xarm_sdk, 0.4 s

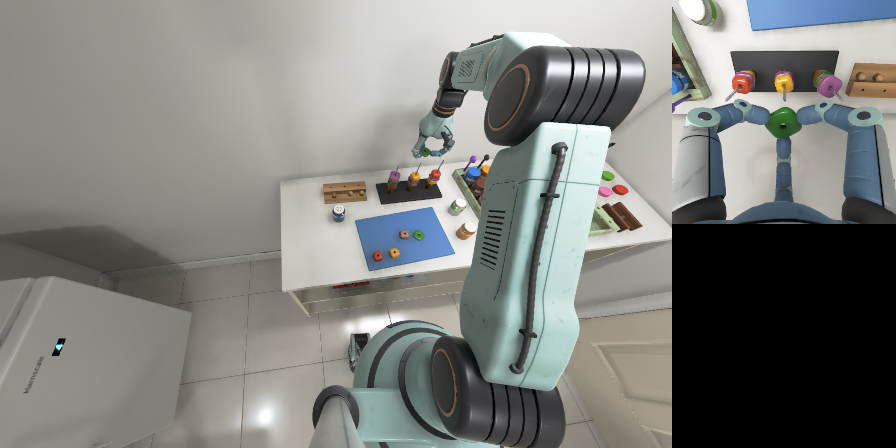R 610 -78 197, 0 0 -100, 38 93 0, 34, tips 0 -26 133, 22 11 132, -22 12 133. Base. Camera 35 211 731, 49 0 -87, 1 -100 0
arm.set_servo_cartesian([609.9, -77.6, 196.9, -179.9, 0.2, 157.8])
arm.set_gripper_position(204)
arm.move_thumb(0.0, -25.7, 132.6)
arm.move_index(21.5, 11.4, 132.3)
arm.move_middle(-21.8, 12.4, 132.7)
base.move(0.0, 0.0, 0.0)

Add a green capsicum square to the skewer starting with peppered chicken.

arm.set_servo_cartesian([601.6, -77.5, 177.4, -179.9, 0.2, 157.8])
arm.set_gripper_position(116)
arm.move_thumb(0.0, -23.6, 131.6)
arm.move_index(19.5, 10.3, 131.2)
arm.move_middle(-19.6, 10.5, 131.6)
